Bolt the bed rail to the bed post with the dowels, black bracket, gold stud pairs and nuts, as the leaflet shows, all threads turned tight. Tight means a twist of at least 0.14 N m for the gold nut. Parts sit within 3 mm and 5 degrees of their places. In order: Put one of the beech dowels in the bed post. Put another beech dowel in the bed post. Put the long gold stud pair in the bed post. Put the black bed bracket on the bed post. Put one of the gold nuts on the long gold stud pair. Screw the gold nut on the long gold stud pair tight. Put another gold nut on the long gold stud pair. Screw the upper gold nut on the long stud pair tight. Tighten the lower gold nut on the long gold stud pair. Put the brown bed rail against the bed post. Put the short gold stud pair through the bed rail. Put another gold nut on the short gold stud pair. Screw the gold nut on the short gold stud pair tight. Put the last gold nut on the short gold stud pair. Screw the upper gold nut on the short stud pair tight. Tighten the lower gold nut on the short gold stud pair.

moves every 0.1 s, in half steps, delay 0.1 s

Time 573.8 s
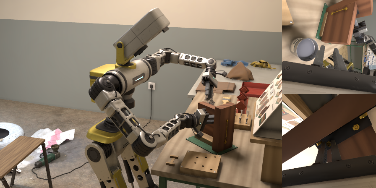C519 R595674649593509535481594527018e501667572 L593666709483564425442432455024e535624775

R499502503422500445500e506498504
R498504501413500438500
R501500497418500442500e510488499
R503500497432500452500
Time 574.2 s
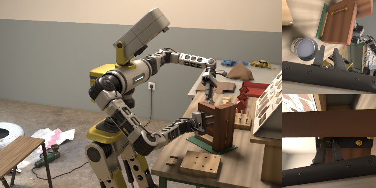C519 R594674650593492535518595475018e502667572 L593666709483564425442432455024e535624775

R503498497462498472500
R500498500492498494491
R500498500527500519500
R500500500557500541500e492512502
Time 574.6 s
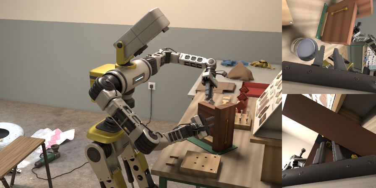C519 R595674649590482539538577449013e503665572 L593666709483564425442432455024e535624775

R500500500578500555495
R500500500587500562500
R500500500582500558504e495502497
R500500500567500546500
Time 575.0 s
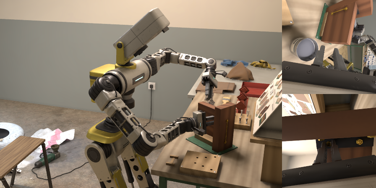C519 R595674649594499534502600496012e501667572 L593666709483564425442432455024e535624775

R500500500540500527500
R500500500510500505510
R499500503473500481506
R497500505443500459500e504500505
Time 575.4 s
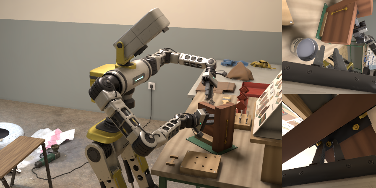C519 R595674649593509535481594527022e501667571 L593666709483564425442432455024e535624775

R499502503421500443500
R500502500413500438500e507494502
R499502498418500442500
R501498497432500452500
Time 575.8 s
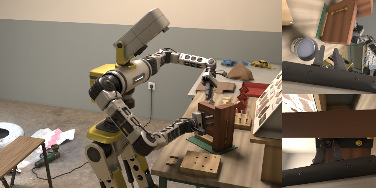C519 R595674650593492535518595476018e502667572 L593666709483564425442432455024e535624775

R501500497462500472500
R502498499492500494491
R502498499533500523500e498502501
R500498500562500543500
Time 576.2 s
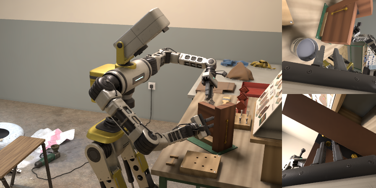C519 R595674649590482539537577449018e503665572 L593666709483564425442432455024e535624775

R500500500548500533500
R500500500519500513500
R500500500503500501496
hold
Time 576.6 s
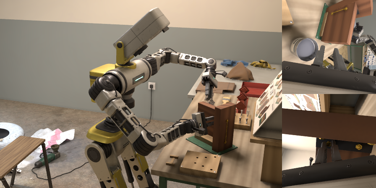C519 R595674649593492535518595475012e502667572 L593666709483564425442432455024e535623775

R500500500500500500500
hold
hold
R500500500530500522500
R500500500560500542500e497502499
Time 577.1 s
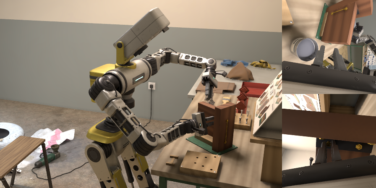C519 R595674649593492535516596477012e502667572 L593666709483564425442432455024e535623775

R500500500573500550500
R500500500568500548500
R500500500543500528500
R500500500510500505510
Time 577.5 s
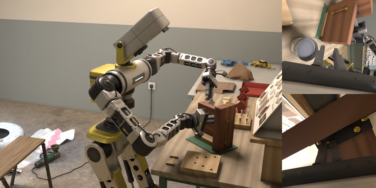C519 R595674649593509535481595525012e501667572 L593666709483564425442432455024e535624775

R499500503473500481506
R497500505444500461500e506498504
R497502503422500445500
R500502500413500438500e507494502
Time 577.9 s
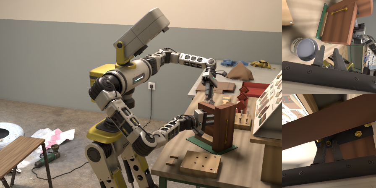C519 R595674650594500534500600500018e501667572 L593666709483564425442432455024e535624775

R502502499418500442500
R503498497432500452500
R501500497462500472500
R499500498491498492491
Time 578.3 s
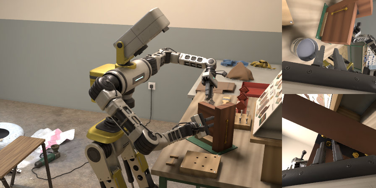C519 R595674649591483538536578449018e503666572 L593666709483564425442432455024e535623775

R500498500527500519500
R502498499557500541500e494508502
R502498499578500555496
R502498499589500562500
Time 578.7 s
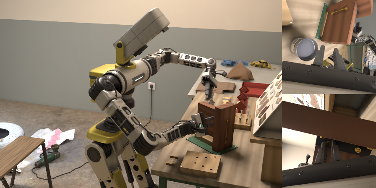C519 R595674649593491536520594472012e502666572 L593666709483564425442432455024e535623775

R502500499583500557496e495502497
R502500499567500546500
R502500499540500527500
R502500499511500507510
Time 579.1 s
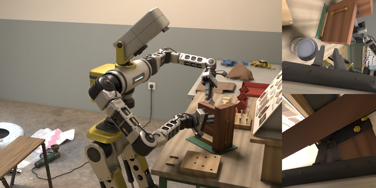C519 R595673649593509535482595525012e501667572 L593666709483564425442432455024e535623775

R501502502473500481506
R497502505443500459500
R497502503421500443500e504502505
R498502501413500438500
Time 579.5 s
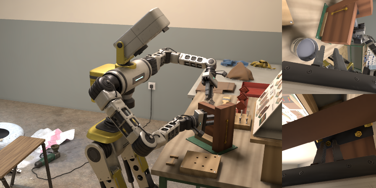C519 R595674650594500534500600500018e501668572 L593666709483564425442432455024e535623775

R502500499418500442500
R503498497432500452500e513482496
R501498497461500470500
R500500500492500494491
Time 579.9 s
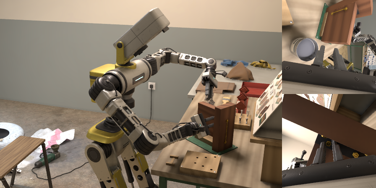C519 R595674649591483539537578449018e503666572 L593666709483564425442432455024e535624775

R500500500528500521500
R500500500557500541495
R502500499578500555500e490512501
R502500499589500562500
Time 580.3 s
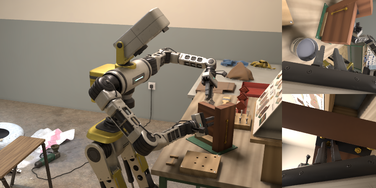C519 R595674649593491535520594472012e502667572 L593666709483564425442432455024e535624775

R500500500582500558504
R500500500567500546500e498496494
R500500500540500527500
R500500500508500506510
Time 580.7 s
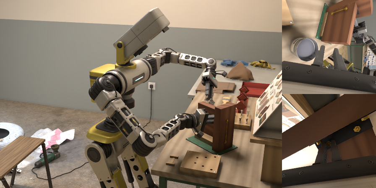C519 R595673649593509535482595526012e501667572 L593666709483564425442432455024e535624775

R499500503473500481506
R499500503443500459500
R499502503422500445500
R499504503413500438500e507496502
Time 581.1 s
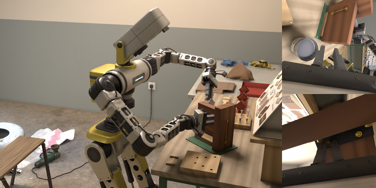C519 R595674649594500534500600500018e501667572 L593666709483564425442432455024e535623775

R500502500418498442500
R503498497432498452500
R503498495462500472500
R501498497494500494491
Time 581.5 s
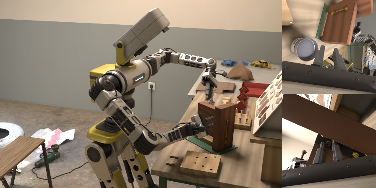C519 R595674649591483539536578449018e503666572 L593666709483564425442432455024e535624775

R500498500533500523500
R500500500560500544500e490512503
R500500500548500533496
R500500500519500513496
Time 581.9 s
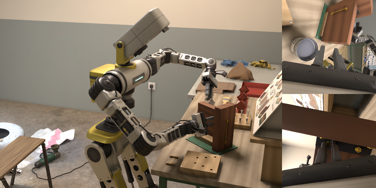C519 R595674649593491535520594472012e502667572 L593666709483564425442432455024e535624775

hold
hold
hold
hold
R500500500529500520500
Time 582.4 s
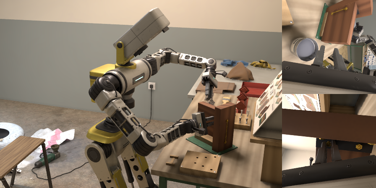C519 R595674649593492535518595475012e502667572 L593666709483564425442432455024e535624775

R500500500560500542500
R500500500573500550500e499500496
R500500500568500548500
R500500500543500530500
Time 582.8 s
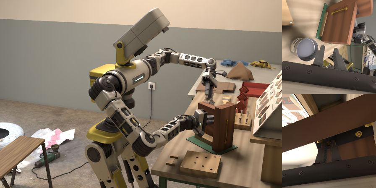C519 R595674649594505534489598516012e501668572 L593666709483564425442432455024e535624775

R500500500511500507510
R499500503473500481506
R497500505443500459500
R499502504422500445500e502502508
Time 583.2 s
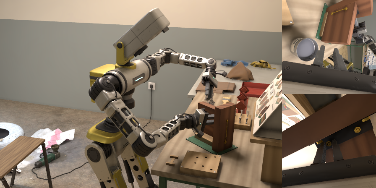C519 R595673650594505534490598514018e501667572 L593666709483564425442432455024e535624775

R501504502413500438500e507494502
R501502497418500440500
R501498496432500452500
R501496497462500472500
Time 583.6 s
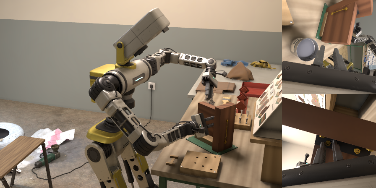C519 R595674650592485537531585457018e502667573 L593666709483564425442432455024e535624775

R502498499492500494491
R500500500527500519500e498502501
R500500500557500541500
R500500500578500555496
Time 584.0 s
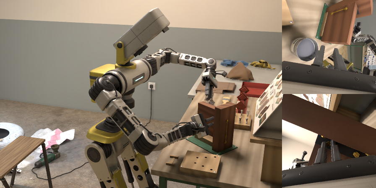C519 R595674649592486537529586459012e503666572 L593666709483564425442432455024e535624775

R500500500589500562496e491508499
R500500500583500557500
R500500500567500546500
R500500500540500527500
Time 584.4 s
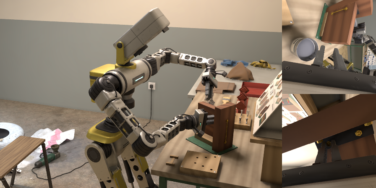C519 R595674649594506534488598517012e501668572 L593666709483564425442432455024e535624775

R500500500510500505510
R498500501473500481506
R497500503443500459500e503498503
R499502503421500443500
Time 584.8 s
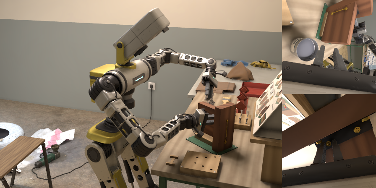C519 R595674650594505534490598514018e501668572 L593666709483564425442432455024e535624775

R501502502411500438500
R502502499418500442500e510490499
R503498497434500452500
R501498497462500472500
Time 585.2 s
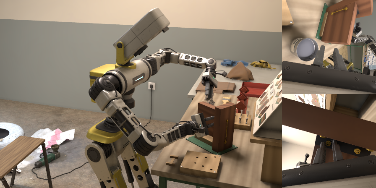C519 R595674650592485537531585457018e502667573 L593666709483564425442432455024e535624775

R500498500492500494491
R500498500527500519500
R500500500557500541495e492510501
R501498497578500555500
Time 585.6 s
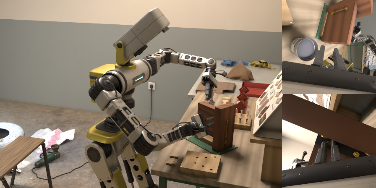C519 R595674649592486537529587459012e502667573 L593666709483564425442432455024e535624775

R501498497589500562500
R501500497583500557504e495500497
R499500498567500546500
R499500498538500526500
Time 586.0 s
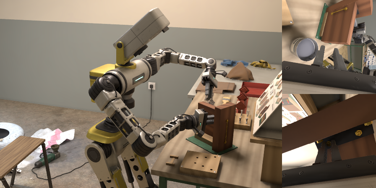C519 R595673650594506534487598517012e501668572 L593666709483564425442432455024e535624775

R500500500508500506510
R498500501473500481506
R497500505443500459500
R499504504423500445500e502502506
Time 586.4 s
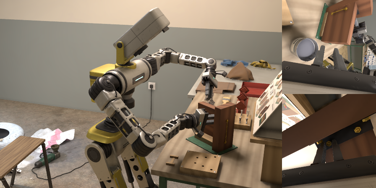C519 R595673649594505534490599514018e501668572 L593666709483564425442432455024e535623775

R501504502413500438500
R501500497418500442500
R501498497432500452500
R501498497462500472500
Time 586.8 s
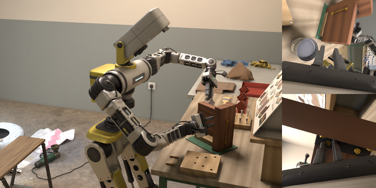C519 R595674650592485537531585457018e502667573 L593666709483564425442432455024e535623775

R500498500492500494491
R500498500533500523500e499502498
R500500500562500543496
R500500500548500533500
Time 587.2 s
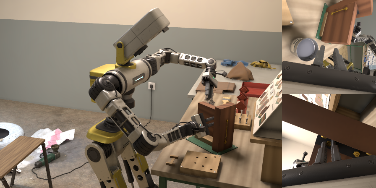C519 R595674649592487536528588461012e502667573 L593666709483564425442432455024e535624775

R500500500519498513496
hold
R500500500500500500500
hold
R500500500505500503500
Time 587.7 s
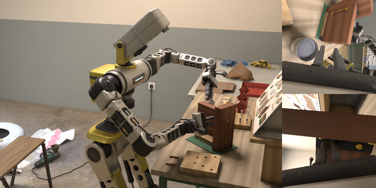C519 R595674649593491535518595475012e501668573 L593666709483564425442432455024e535624775

R502500499529500520500
R502500499557500541500e497500499
R501500497570500549500
R501500497568500548500
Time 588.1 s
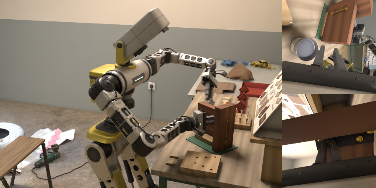C519 R595674649594501534498600503012e501668573 L593666709483564425442432455024e535624775

R500500500543500530500
R500500500511500507510
R499500503473500481506
R499502503443500459500e504500505
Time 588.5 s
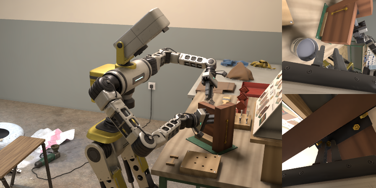C519 R595673649593508535482595525022e501668572 L593666709483564425442432455024e535624775

R499502503421500443500
R499502503413500438500
R500502500418500442500e510490499
R503498497432500452500
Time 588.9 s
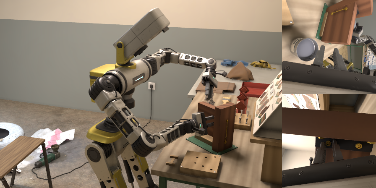C519 R595674650593489536523592468018e501668573 L593666709483564425442432455024e535624775

R503496497462500472500
R500498500492500494491
R500500500527500519500
R500500500557500541500
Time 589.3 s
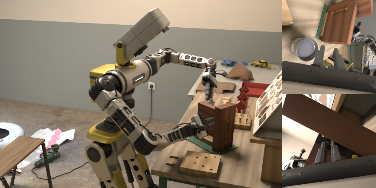C519 R595674649591483538536579450012e503666572 L593666709483564425442432455024e535624775

R500500500578500555496e490510501
R500500500589500562496
R500500500583500557500
R500500500570500547500e498498494
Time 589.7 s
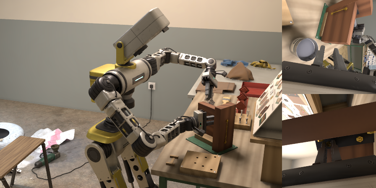C519 R595674649594502534497600503012e501668573 L593666709483564425442432455024e535624775

R500500500541500529500
R500500500511500507510
R499500503475500481506
R497500503445500461500
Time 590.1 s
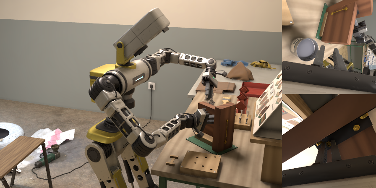C519 R595673649593508535483595524022e501668572 L593666709483564425442432455024e535624775

R499502503422502445500e504502505
R501504502411500438500
R502500499418500442500
R503500497434500452500e511484496
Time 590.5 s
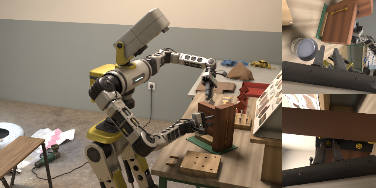C519 R595674650593489536523592468018e501668573 L593666709483564425442432455024e535624775

R501498497462500472500
R501498497492500494491
R500500500527500519500
R500500500557500541500
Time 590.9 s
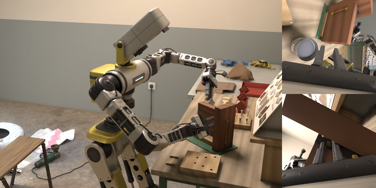C519 R595674649591483538536579451018e503666572 L593666709483564425442432455024e535624775

R500500500578500555500e490512501
R500498500587500562500
R500498500582500558500
R500500500568500548500
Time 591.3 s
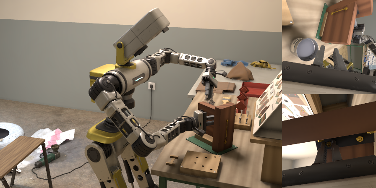C519 R595674649594502534497600504014e501668573 L593666709483564425442432455024e535624775

R500500500540500527500
R500500500508500506504
R499500503472500479500e501498502
R497500505443500459500
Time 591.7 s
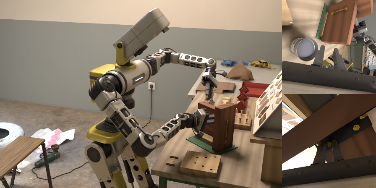C519 R595673649593508535482595525018e500669572 L593666709483564425442432455024e535624775

R499502503422500445500
R501504502411500438500e505498503
R502502499418500442500
R503500497432498452500
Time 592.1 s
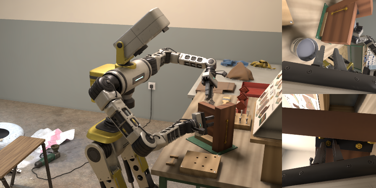C519 R595674650593489535523592468018e501668573 L593666709483564425442432455024e535623775

R503498497460500473500
R502500499492500494491
R500498500535500523500e498504501
R500500500562500543500
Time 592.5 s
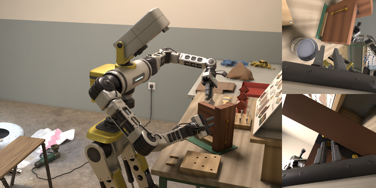C519 R595674649591483538536580451014e502667573 L593666709483564425442432455024e535624775

R500500500548500533500
hold
R500500500505500503500
hold
